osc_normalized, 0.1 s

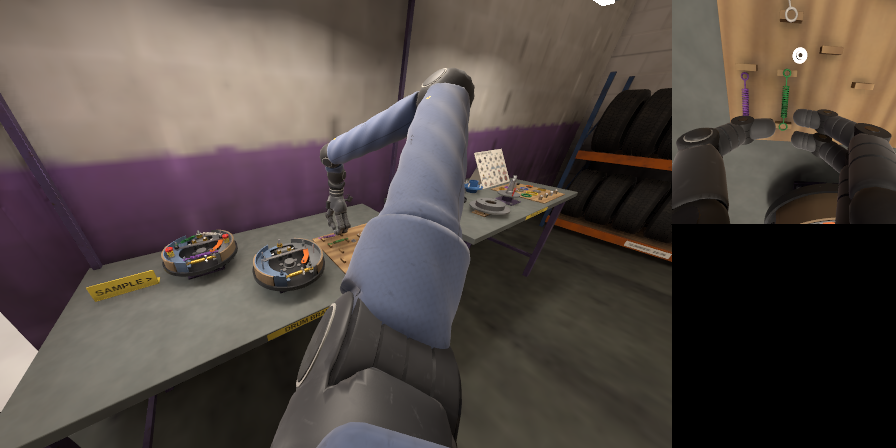R 294 -982 74, 0 0 -100, -71 70 0, 19, tips 0 -22 159, 15 20 160, -15 20 160. Base. Head -76 27. Camera 73 -99 577, 22 -86 -46, -97 -24 0

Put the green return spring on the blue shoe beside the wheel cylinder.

[-0.011, -0.012, -0.048, -0.001, 0.005, -0.021, 0.75, 0.000, 0.000, 0.000, 0.000, 0.000, 0.000, 0.000, 0.000, 0.000, 0.000, 0.000, 0.000, 0.000, 0.000]
